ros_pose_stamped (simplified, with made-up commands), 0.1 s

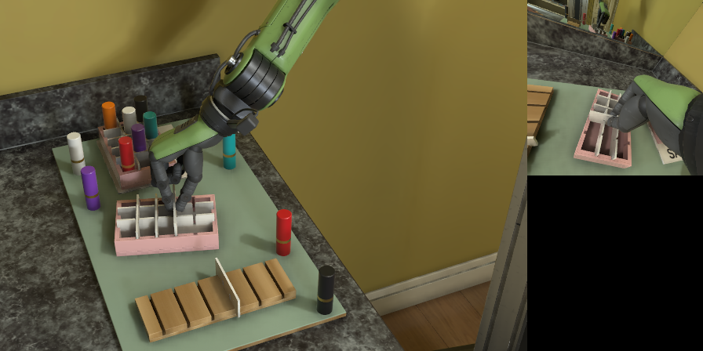R 341 -523 66, 23 6 -97, 50 -86 7, 0, tips 15 38 124, 17 52 126, 6 44 66, -10 41 59. Base. Camera 1030 87 814, -66 -43 -61, -55 84 0
pose: {position: {x: 0.3412, y: -0.5229, z: 0.0658}, orientation: {x: 0.958, y: 0.262, z: 0.120, w: 0.003}}
gripper: {position: 0.0000}
thumb: {thumb_x: 0.0155, thumb_y: 0.0382, thumb_z: 0.1243}
index: {index_x: 0.0170, index_y: 0.0520, index_z: 0.1258}
middle: {middle_x: 0.0061, middle_y: 0.0444, middle_z: 0.0661}
ring: {ring_x: -0.0099, ring_y: 0.0414, ring_z: 0.0589}
base: {forward: 0.0000, left: 0.0000, turn_left: 0.000}

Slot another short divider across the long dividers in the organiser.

pose: {position: {x: 0.3419, y: -0.5238, z: 0.0637}, orientation: {x: 0.957, y: 0.261, z: 0.128, w: 0.001}}
thumb: {thumb_x: 0.0171, thumb_y: 0.0450, thumb_z: 0.1223}
index: {index_x: 0.0176, index_y: 0.0474, index_z: 0.1245}
middle: {middle_x: 0.0061, middle_y: 0.0439, middle_z: 0.0668}
ring: {ring_x: -0.0099, ring_y: 0.0409, ring_z: 0.0591}
